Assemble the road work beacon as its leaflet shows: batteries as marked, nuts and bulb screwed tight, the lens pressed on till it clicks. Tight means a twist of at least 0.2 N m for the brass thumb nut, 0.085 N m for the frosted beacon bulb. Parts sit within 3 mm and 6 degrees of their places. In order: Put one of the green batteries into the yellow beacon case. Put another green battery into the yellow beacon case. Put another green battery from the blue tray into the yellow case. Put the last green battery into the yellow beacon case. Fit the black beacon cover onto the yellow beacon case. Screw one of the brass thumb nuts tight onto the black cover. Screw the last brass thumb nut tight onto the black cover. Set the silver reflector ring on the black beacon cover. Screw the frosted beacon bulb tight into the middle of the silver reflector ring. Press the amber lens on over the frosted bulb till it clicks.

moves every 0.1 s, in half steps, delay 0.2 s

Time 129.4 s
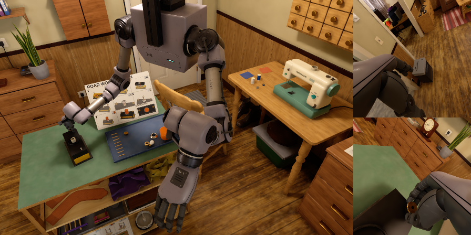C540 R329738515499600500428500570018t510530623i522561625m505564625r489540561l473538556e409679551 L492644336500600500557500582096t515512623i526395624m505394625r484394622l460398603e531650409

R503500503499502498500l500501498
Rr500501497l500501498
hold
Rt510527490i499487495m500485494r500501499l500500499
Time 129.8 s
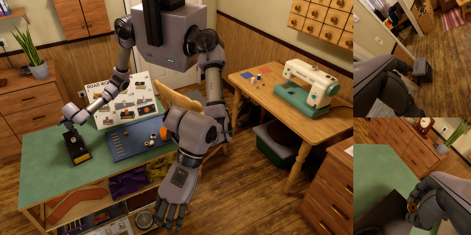C540 R329738515500600500429500571017t510530623i522561625m505564625r488540558l473539553e409679550 L492644336500600500557500582096t515512623i526395624m505394625r484394622l460398603e531650409

Rt504510498i500495499m500495499r500499501
Rt500499500i500501500m500501500l500500501
R503500503
Ri500501500
Rt501500500m500501500
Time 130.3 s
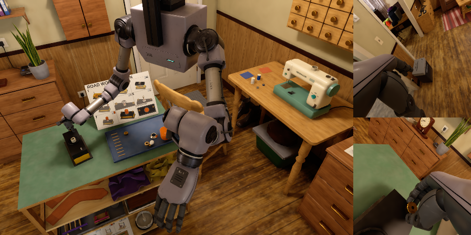C540 R329738515500600500429500571021t509528624i522564625m505566625r489540558l473539553e409679550 L492644336500600500557500582096t515512623i526395624m505394625r484394622l460398603e531650409

R501498502500502500500t500498500i500502500m500503500
R501484502500500500500t502493500i501506500m500506500r500500503l500499502
R500466500t504492500i501509499m500506500r500500505l500499504
R500458500t504495500i501506500r500500505l500499504
R499462498m500501500r500500505l500500503
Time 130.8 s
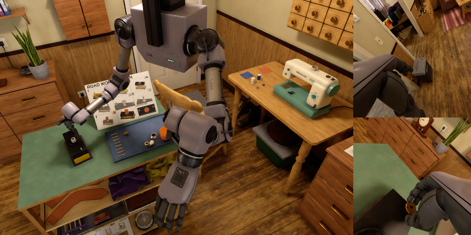C540 R329736516500600500430500571030t511524624i522568625m505570625r489540559l473538555e409679552 L492644336500600500557500582096t515512623i526395624m505394625r484394622l460398603e531650409

R500476500t501501501l500500502
Rt501501501
R500498500r500500501l500500501
hold
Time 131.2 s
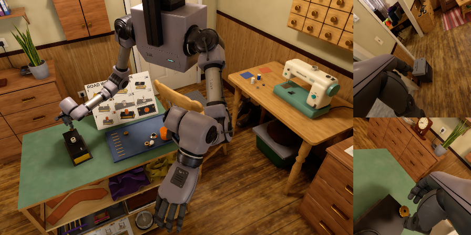C540 R329729516500600500430500571037t514521624i523573625m505572625r489540565l473538559e408678553 L492644336500600500557500582096t515512623i526395624m505394625r484394622l460398603e531650409

hold
hold
R521500503500484500500
R544498503500468500500
R558500508500460500500
